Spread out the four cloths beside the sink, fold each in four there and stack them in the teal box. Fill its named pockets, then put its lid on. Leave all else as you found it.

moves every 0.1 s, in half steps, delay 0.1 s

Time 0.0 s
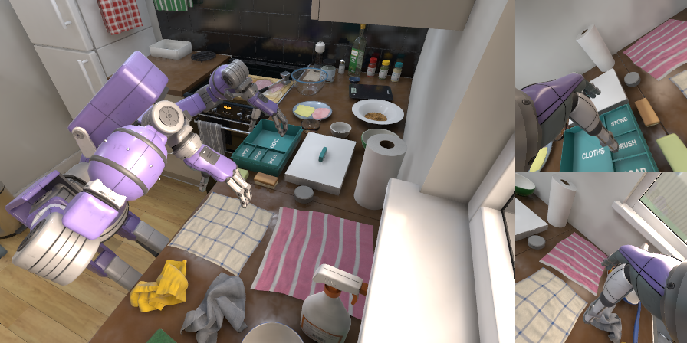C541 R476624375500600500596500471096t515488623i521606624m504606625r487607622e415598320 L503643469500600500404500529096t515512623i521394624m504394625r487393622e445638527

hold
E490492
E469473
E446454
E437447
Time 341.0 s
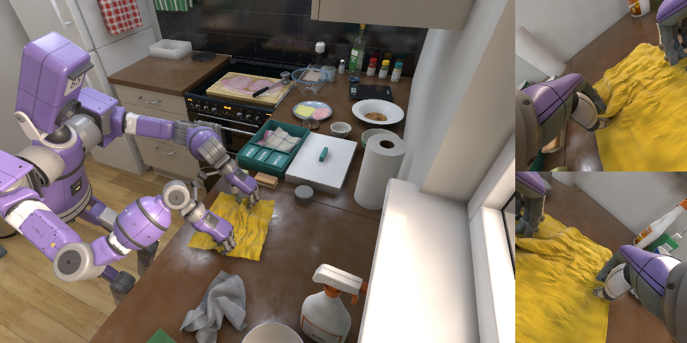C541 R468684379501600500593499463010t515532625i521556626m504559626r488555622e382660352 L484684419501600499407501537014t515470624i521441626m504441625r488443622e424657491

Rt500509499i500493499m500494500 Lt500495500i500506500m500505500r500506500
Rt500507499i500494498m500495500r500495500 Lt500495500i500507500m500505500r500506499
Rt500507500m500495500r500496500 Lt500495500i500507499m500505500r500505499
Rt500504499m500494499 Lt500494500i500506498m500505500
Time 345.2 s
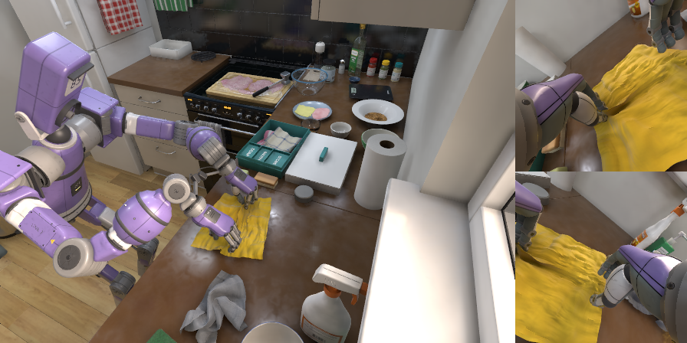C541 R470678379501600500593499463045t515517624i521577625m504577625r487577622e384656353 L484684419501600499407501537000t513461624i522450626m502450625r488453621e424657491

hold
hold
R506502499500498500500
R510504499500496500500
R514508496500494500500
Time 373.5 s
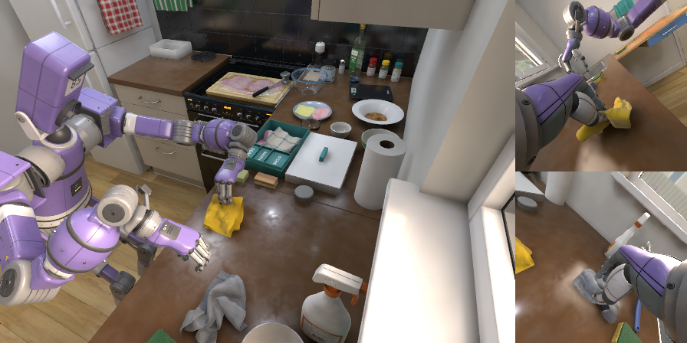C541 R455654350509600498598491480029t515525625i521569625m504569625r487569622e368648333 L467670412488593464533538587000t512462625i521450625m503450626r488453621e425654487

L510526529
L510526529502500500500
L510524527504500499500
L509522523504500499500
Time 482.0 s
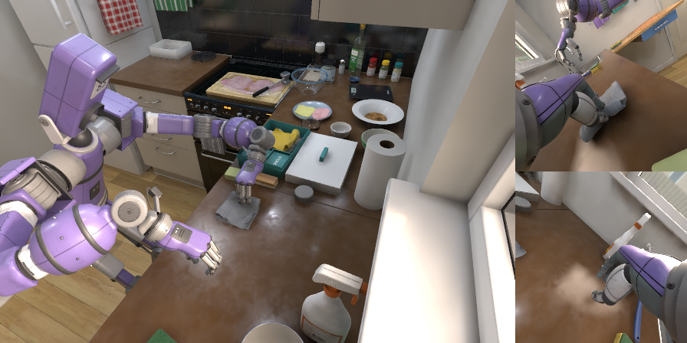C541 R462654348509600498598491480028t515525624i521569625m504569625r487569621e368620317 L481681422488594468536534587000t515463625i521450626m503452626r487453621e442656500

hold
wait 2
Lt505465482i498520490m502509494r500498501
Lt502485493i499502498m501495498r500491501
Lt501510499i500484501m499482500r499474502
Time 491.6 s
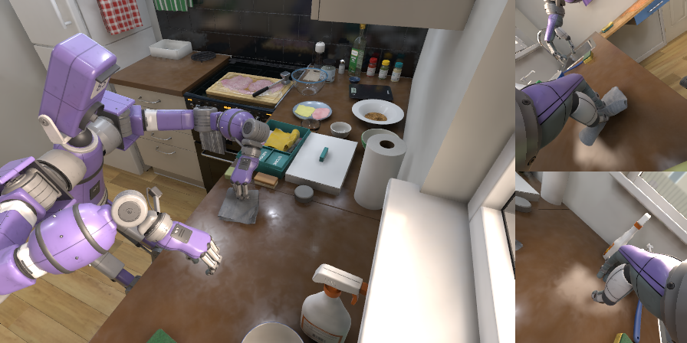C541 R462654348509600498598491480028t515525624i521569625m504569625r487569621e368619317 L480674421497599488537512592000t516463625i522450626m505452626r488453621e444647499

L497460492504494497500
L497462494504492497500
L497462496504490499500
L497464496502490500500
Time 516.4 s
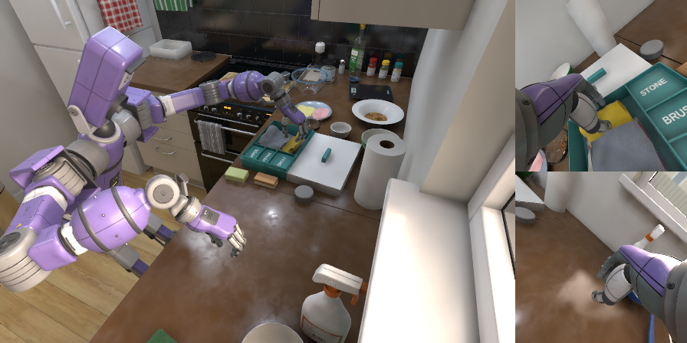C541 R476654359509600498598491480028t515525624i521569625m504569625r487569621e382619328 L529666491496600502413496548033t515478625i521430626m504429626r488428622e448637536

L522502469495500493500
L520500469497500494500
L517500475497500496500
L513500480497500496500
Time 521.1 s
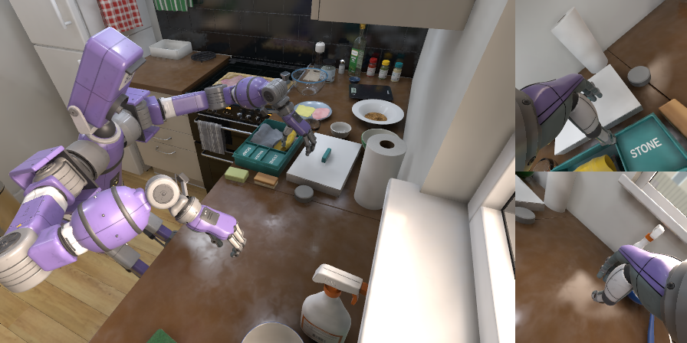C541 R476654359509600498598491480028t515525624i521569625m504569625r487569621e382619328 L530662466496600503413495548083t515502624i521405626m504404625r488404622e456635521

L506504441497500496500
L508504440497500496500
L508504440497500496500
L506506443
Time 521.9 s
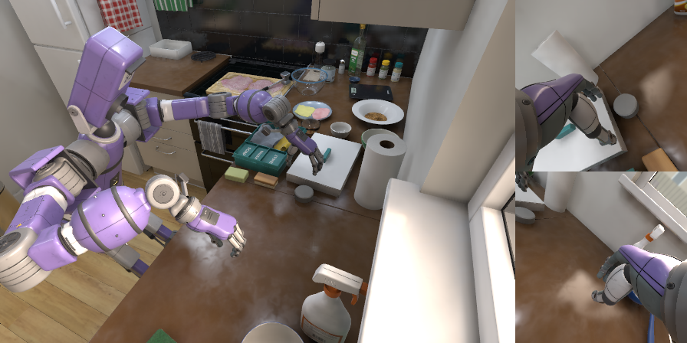C541 R476654359509600498598491480028t515525624i521569625m504569625r487569621e382619328 L533664441501600500412501548083t515502624i521405626m504404625r488404622e460635504

L504514457
L502526459e502500471
L501538464e501508476
L499544476
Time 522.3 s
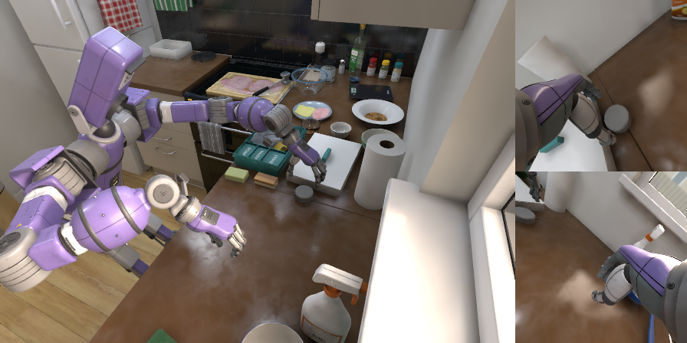C541 R476654359509600498598491480028t515525624i521569625m504569625r487569621e382619328 L534668431501600499413501548083t515502624i521405626m504404625r488404622e461636496

L498546488
L500542498
L500534500
L500526500
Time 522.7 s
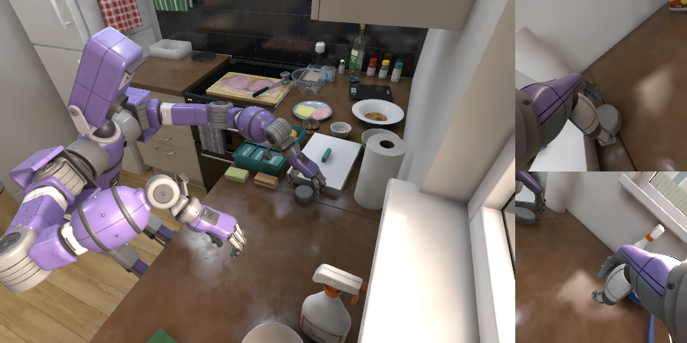C541 R476654359509600498598491480028t515525624i521569625m504569625r487569621e382619328 L534677427501600499412502548083t515502624i521405626m504404625r488404622e461640494

L500518500
L500510502
hold
hold
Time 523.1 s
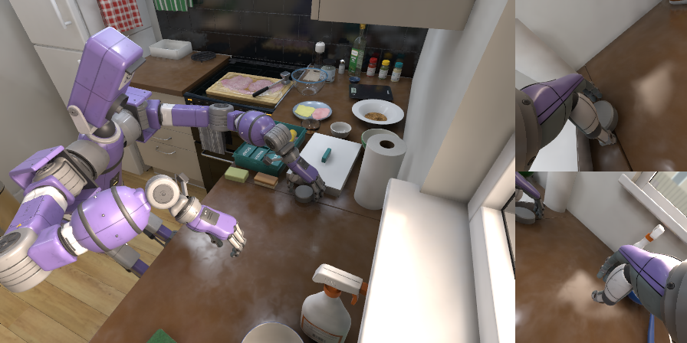C541 R476654359509600498598491480028t515525624i521569625m504569625r487569621e382619328 L534681428501600499412502548083t515502624i521405626m504404625r488404622e461642494

hold
hold
hold
L500498498
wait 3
L500502500t500494500i500505500m500505500r500504500
L500504500
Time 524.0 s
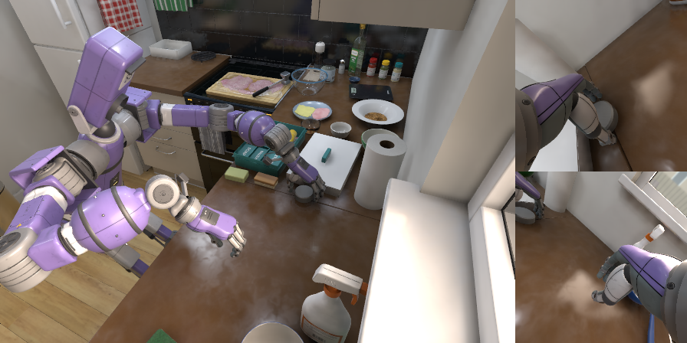C541 R476654359509600498598491480028t515525624i521569625m504569625r487569621e382619328 L534681427501600499412502548083t515502624i521405626m504404625r488404622e461642494

Lt500494500m500505500
Lt500494500i500505500m500505500r500504500
Lt500494500m500505500
Lt500495500i500505500m500505500r500504500
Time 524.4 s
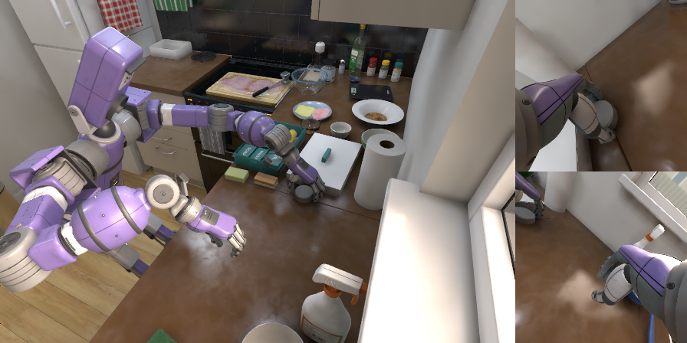C541 R476654359509600498598491480028t515525624i521569625m504569625r487569621e382619328 L534682427501600499412502548070t515495624i521410625m504410625r488408622e461642494

Lt500495500i500505500m500505500r500504500
Lt499500500i500505500m500505500r500504500
Li500505500m500500499r500504500
Li500505500m500499500r500504500
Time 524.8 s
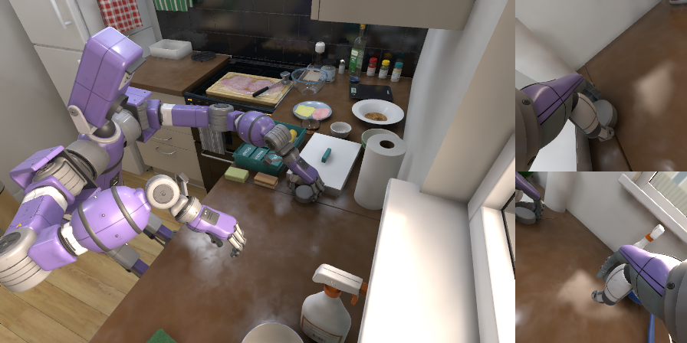C541 R476654359509600498598491480028t515525624i521569625m504569625r487569621e382619328 L534682427501600499412502548061t515492624i521417625m504415626r488413622e461642494

Lt500499500i500505500r500505500
Lt501494500i500502500m500502500r500506500
Lt501487500i499504500m500505500
Lt502480499i499508499m500506499
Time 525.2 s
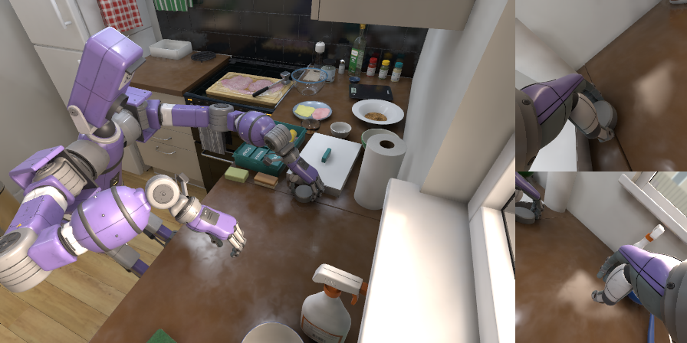C541 R476654359509600498598491480028t515525624i521569625m504569625r487569621e382619328 L534682427501600499412502548061t515493624i521420626m504414625r488419622e461642494

Li499509499r500503499
Lt500482498i500511498m501507499
Lt500482498
hold
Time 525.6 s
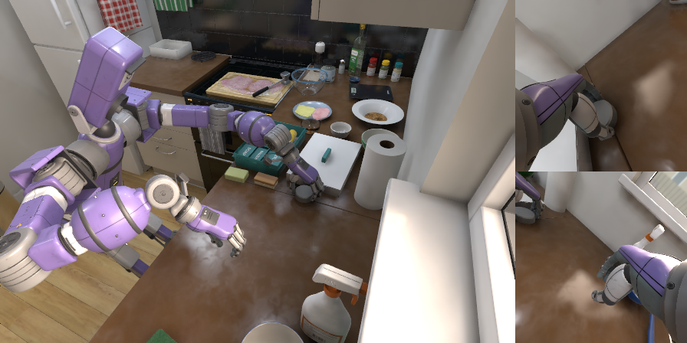C541 R476654359509600498598491480028t515525624i521569625m504569625r487569621e382619328 L534682427501600499412502548058t516490625i521420625m504416625r488421622e461642494

L500496500m500506499
L500488500
L500476500
L500466500
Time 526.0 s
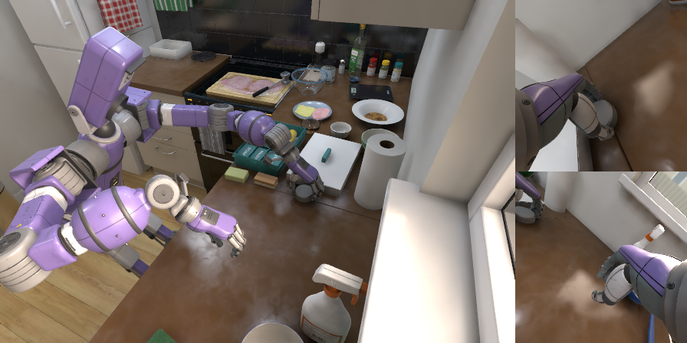C541 R476654359509600498598491480028t515525624i521569625m504569625r487569621e382619328 L534681427501600499412502548058t516491624i521420625m504416625r488421621e461642494

L498456502
L495446507
L490444512
L486448516t499481498i499510499
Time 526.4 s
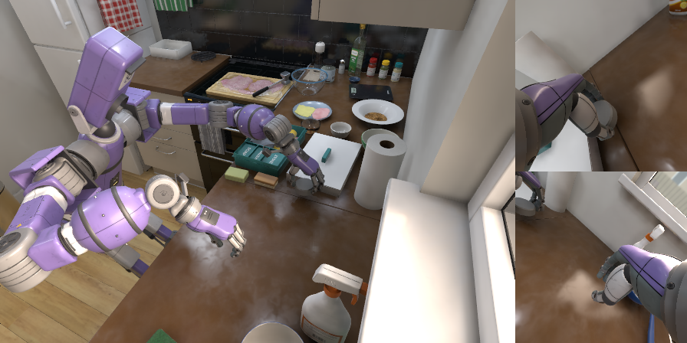C541 R476654359509600498598491480028t515525624i521569625m504569625r487569621e382619328 L533672428502600499412502548058t516491624i521420625m504416625r488421621e461638494

L485462520
L483478525e497488535
L478490529
L475494536
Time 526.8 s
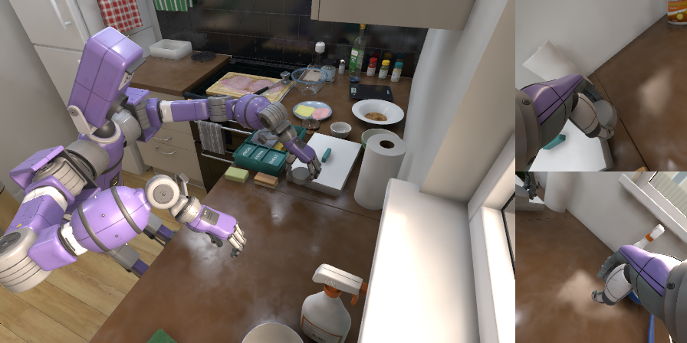C541 R476654359509600498598491480028t515525624i521569625m504569625r487569621e382619328 L530663432502600499412502548058t515491624i521420625m504416625r487421621e461635500

L473496540
L472496542
L468496547
L467496551
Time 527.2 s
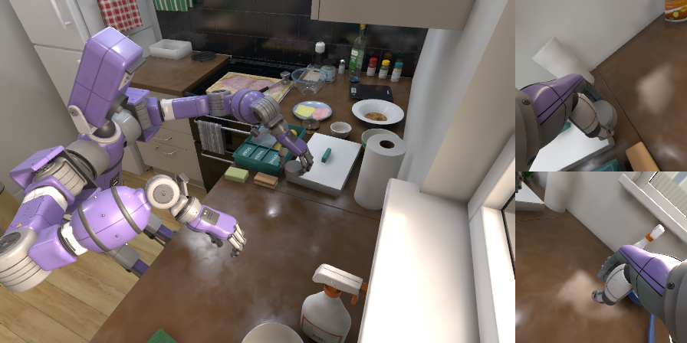C541 R476654359509600498598491480028t515525624i521569625m504569625r487569621e382619328 L523662442502600499412502548058t515491624i521420625m504416625r487421621e458636514

L467496553
L467498553
L467498553
L469498551e473496554
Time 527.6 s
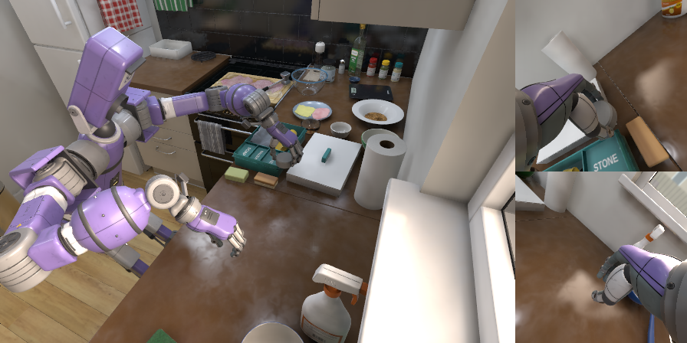C541 R476654359509600498598491480028t515525624i521569625m504569625r487569621e382619328 L517662452502600499412502548058t515491624i521420625m504416625r487421621e455637524

L472500546
L475502540
L481508535
L486512530
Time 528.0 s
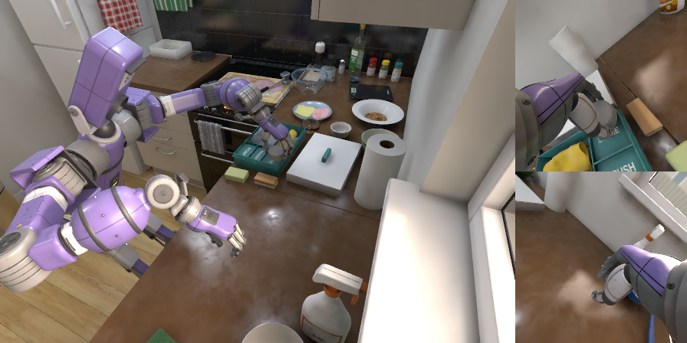C541 R476654359509600498598491480028t515525624i521569625m504569625r487569621e382619328 L511662462502600499412502548058t515491624i521420625m504416625r487421621e449637534

L489514522
L492510515t498481498i500510499
L495506509
L499502504
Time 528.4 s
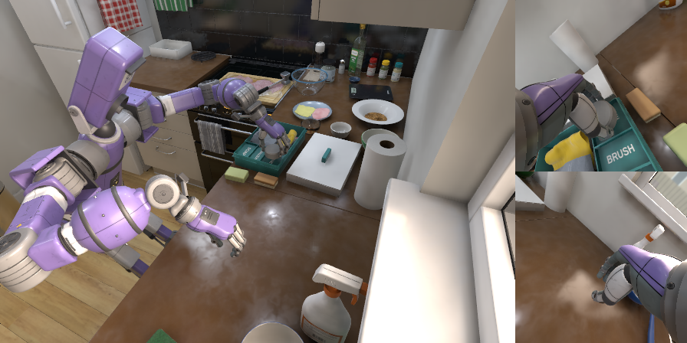C541 R476654359509600498598491480028t515525624i521569625m504569625r487569621e382619328 L508664467502600499412502548058t515491624i521420625m504416625r487421621e446638539

hold
hold
L500502500
L500504500t501481498
L500508500
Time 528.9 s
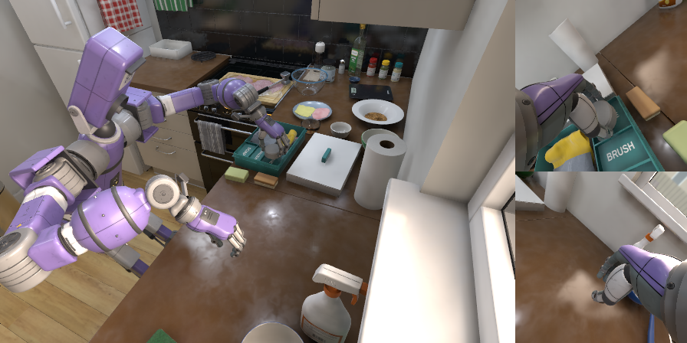C541 R476654359509600498598491480028t515525624i521569625m504569625r487569621e382619328 L508665468501600499412502548058t514491624i521420625m504416625r487421621e445638540

L500510500
L500512500
L500512500
L500512500
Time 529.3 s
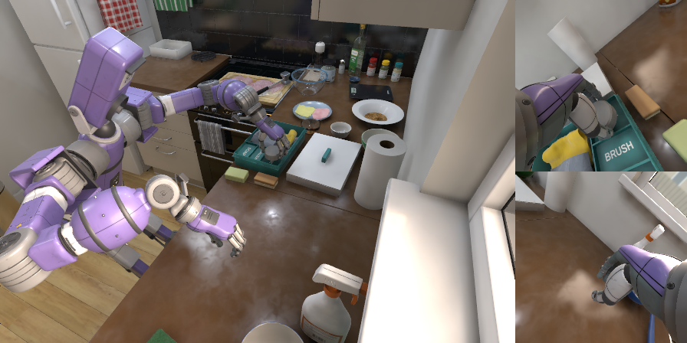C541 R476654359509600498598491480028t515525624i521569625m504569625r487569621e382619328 L508667468501600499412502548058t514491624i521420625m504416625r487421621e445639540

L500510500
L500508500
hold
L500502500
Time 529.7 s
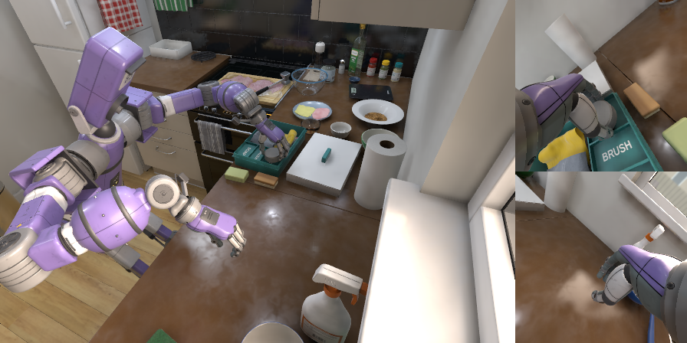C541 R476654359509600498598491480028t515525624i521569625m504569625r487569621e382619328 L508669468501600499412502548058t514491624i521420625m504416625r487421621e445640540

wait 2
Lt501491500i500505500m500503500r500501500
Lt499500500i500501500m500501500r500501500
Lt500501500i500499500m500499500r500499500
Lt500501500i500498500m500498500r500498500
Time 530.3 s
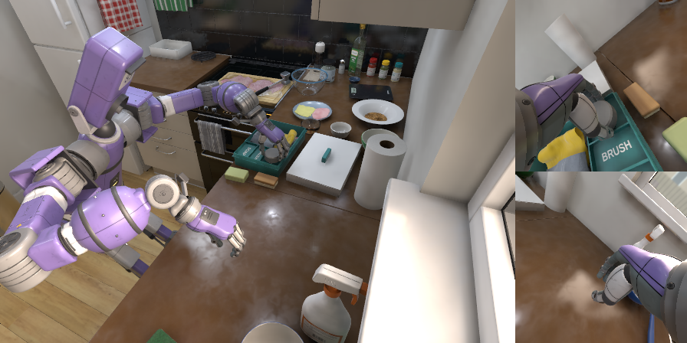C541 R476654359509600498598491480028t515525624i521569625m504569625r487569621e382619328 L508669468502600499412502548059t515492625i522420625m504416625r487421621e445640540

Lt500501500i500497500m500497500r500497500
Lt500502500i500497500m500496500r500496500
Lt500507500i500489500m500489500r500488500
Lt500506500m500487500r500488500
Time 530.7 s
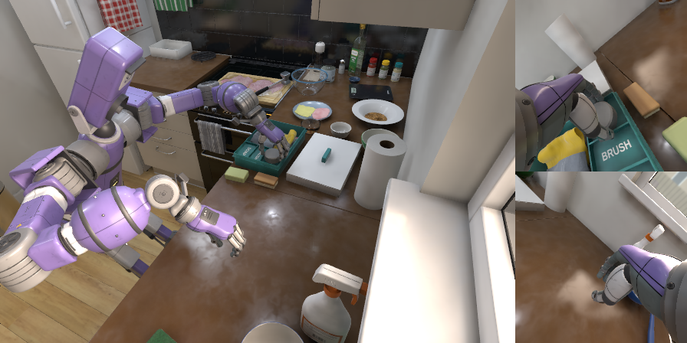C541 R476654359509600498598491480028t515525624i521569625m504569625r487569621e382619328 L508669468502600499412502548063t514494625i522417625m504415625r487418621e445640540

Li499491500m500487500
Li499495500m500491500r500497500
Lt501500500i500499500
hold
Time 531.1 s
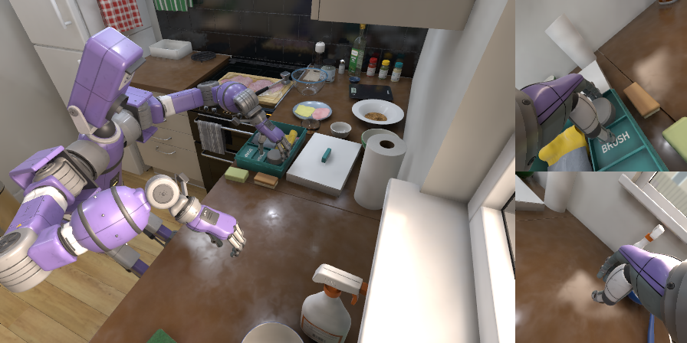C541 R476654359509600498598491480028t515525624i521569625m504569625r487569621e382619328 L508669468502600499412502548080t514500625i521406625m504404625r487406621e445640540

Li500501500m501497500
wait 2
L500492498t500507500i500493500m501490500r500493500
L500480498t500508500i500491500m501488500r500492500
L502468500i500493500m500494500
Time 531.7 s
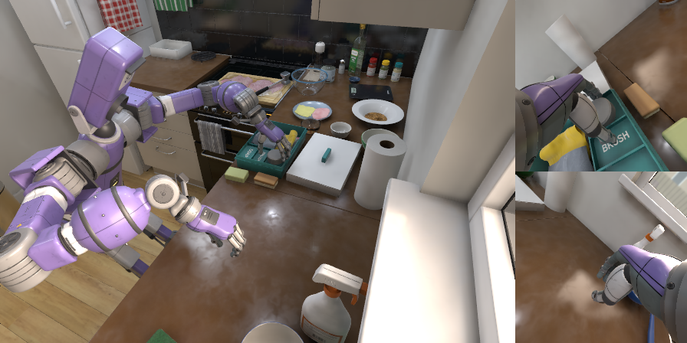C541 R476654359509600498598491480028t515525624i521569625m504569625r487569621e382619328 L508668467502600499412502548090t515504625i521402626m505397625r487402622e445640540

L500462500i500499500m499503500
L496470499m499506500
L490480497
L475490494500498500500
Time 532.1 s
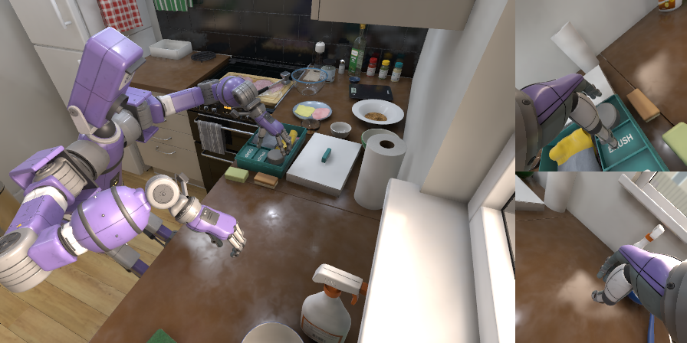C541 R476654359509600498598491480028t515525624i521569625m504569625r487569621e382619328 L507661467502600499412502548094t515508624i521400626m504398625r487398622e446637539

L458496490500494500500i500498499
L445498486500494500500e490490514
L439498483500494500500
L439498483500494500500
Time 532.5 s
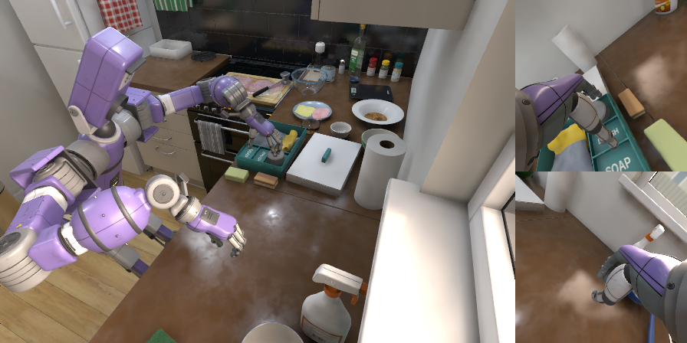C541 R476654359509600498598491480028t515525624i521569625m504569625r487569621e382619328 L498660465502600499411502545092t515508624i521403627m504398625r487398622e444636541

L441500482500494502500
L443504482500494502500
L447508481500494500500
L447516479500492500500
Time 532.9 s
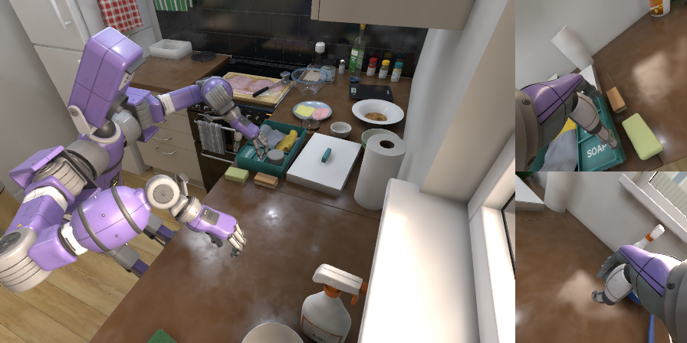C541 R476654359509600498598491480028t515525624i521569625m504569625r487569621e382619328 L485661461502600499409502541092t515508624i521403627m504398625r487398622e444635542

L450520479500492502500
L459526484
L470530488500498500500
L481538493500498500500
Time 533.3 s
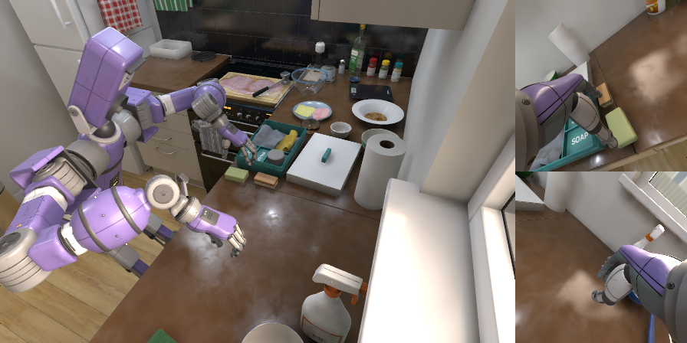C541 R476654359509600498598491480028t515525624i521569625m504569625r487569621e382619328 L476666457502600499407502537092t515508624i521403627m504398625r487398622e445637540

L489546494
L495548497
L498546498e495512505
L500538500
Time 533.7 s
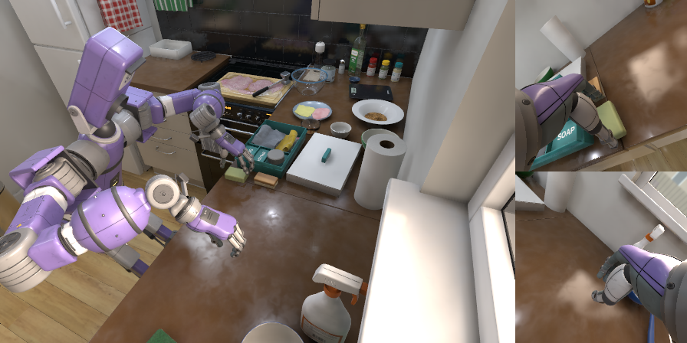C541 R476654359509600498598491480028t515525624i521569625m504569625r487569621e382619328 L473676456502600499407502536092t515508624i521403627m504398625r487398622e445641540

L500530500
L500522500
L500514500
L500508500
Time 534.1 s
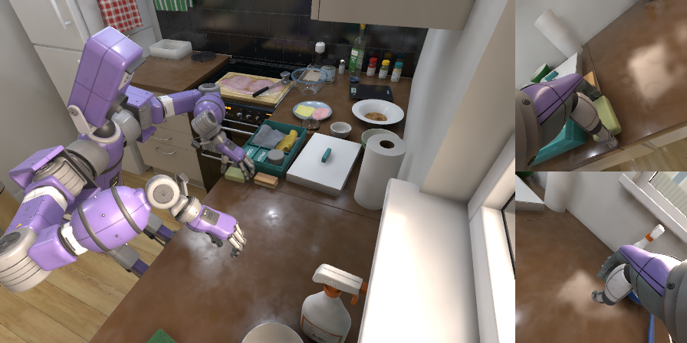C541 R476654359509600498598491480028t515525624i521569625m504569625r487569621e382619328 L473681456502600499407502536092t515508624i521403627m504399625r487398622e444643541

hold
Li500495498
Li500495498
Li500494497
Li501494497
Lt500496500m500506500r500505500
hold
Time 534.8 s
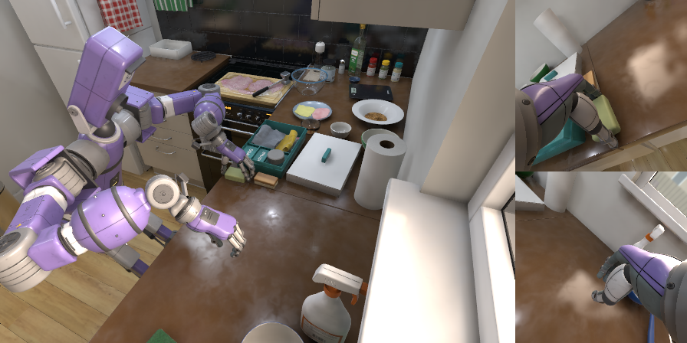C541 R476654359509600498598491480028t515525624i521569625m504569625r487569621e382619328 L473682456502600499407502536093t515508624i521400626m504399625r487398622e444643541

Lt500496500i500496499m500506500r500505500
Lt500496500m500506501r500505500
Lt500496500m500505500r500505500
Lt500496500m500505500r500505500
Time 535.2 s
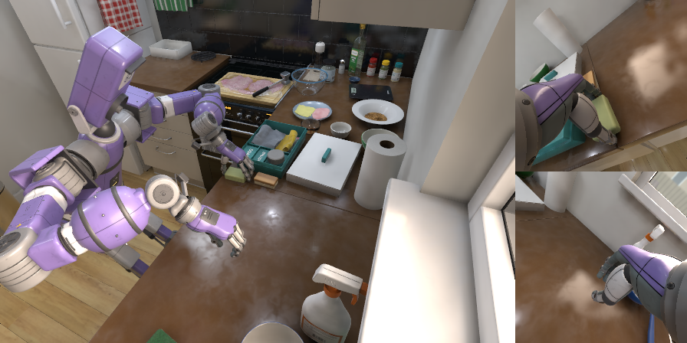C541 R476654359509600498598491480028t515525624i521569625m504569625r487569621e382619328 L473682456502600499407502536085t515502625i521397625m504407625r487405622e444643541

Li500502501m500501500r500501500
Lt499490501i500506502m500502500r500499500
Lt500483501i500509502m500504500r500499500
Lt500483501i500508502m500505500r500502500
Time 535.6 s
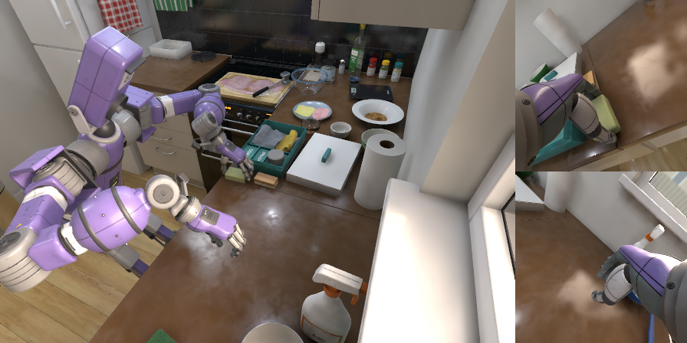C541 R476654359509600498598491480028t515525624i521569625m504569625r487569621e382619328 L473682456502600499407502536081t516500625i521400626m504407625r487406621e444643541

Lt500484500i500506501m500509499r500504500
Lt499484500r501505500
hold
Lm501509500
Li500503501r500505501
hold
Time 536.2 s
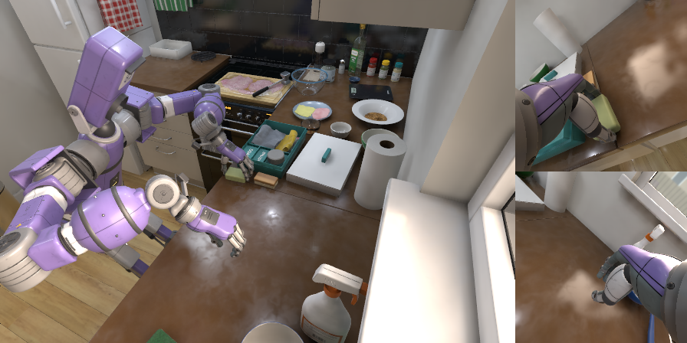C541 R476654359509600498598491480028t515525624i521569625m504569625r487569621e382619328 L473682456502600499407502536078t516499625i521404627m504407625r488407621e444643541

hold
L500492500r500503500
L500484500
L500474500
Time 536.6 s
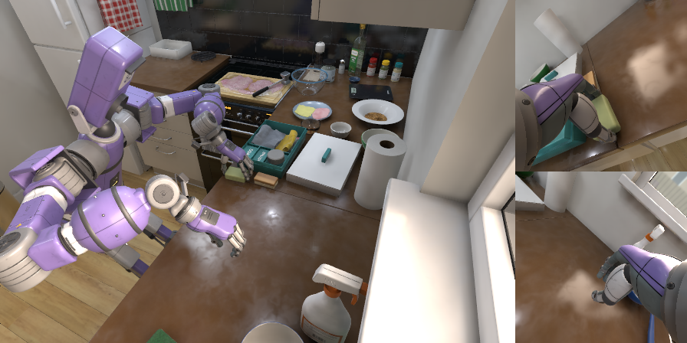C541 R476654359509600498598491480028t515525624i521569625m504569625r487569621e382619328 L473681456502600499407502536079t516499625i521403627m504407625r487407622e444643541

L500466500
L500458500500506500500
L500454502500514500500
L503452504500524500500
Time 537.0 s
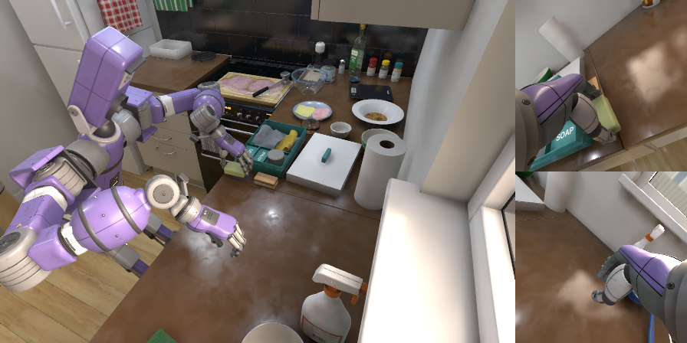C541 R476654359509600498598491480028t515525624i521569625m504569625r487569621e382619328 L473673456502600499408502539079t516499625i521403627m504407625r487407622e444641540

L503456504500534500500
L503466506500538500500
L501476506500536500500
L503486508500534500500t498483501m500508500
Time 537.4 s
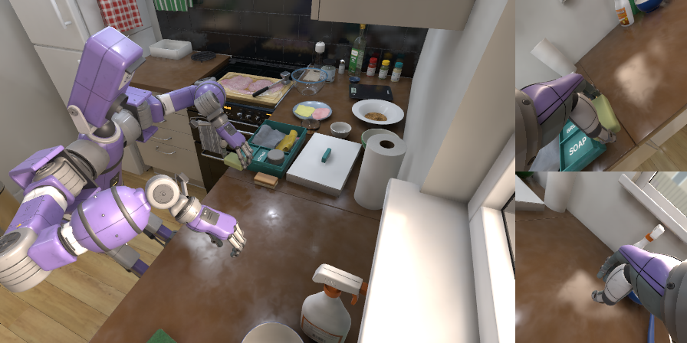C541 R476654359509600498598491480028t515525624i521569625m504569625r487569621e382619328 L474665457502600499420502560079t516499625i521403627m504407625r487407622e442637544

L504492512500534500500
L504494516500532500500
L504494516500530500500
L507496517500530500500
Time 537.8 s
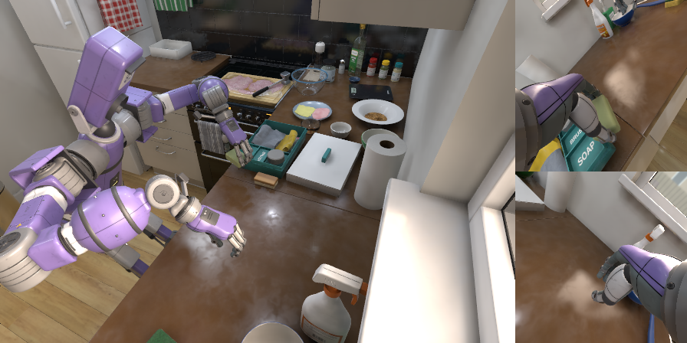C541 R476654359509600498598491480028t515525624i521569625m504569625r487569621e382619328 L474663460501600499437502578079t515499625i521403627m504407626r487407622e438637548

L507496519500532500500
L507496523500530500500
L507496523500530500500e489492510
L508496525500532500500e493496507
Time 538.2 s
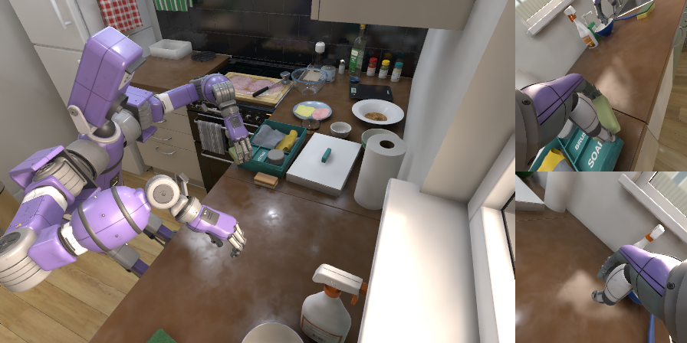C541 R476654359509600498598491480028t515525624i521569625m504569625r487569621e382619328 L476662464501600498457502590079t515499625i521403627m504407626r487407622e436638550

L508498525500532500500e495498505
L508498525500532500500e500504500
L510496525500530500500e500502500
L508500527502530500500
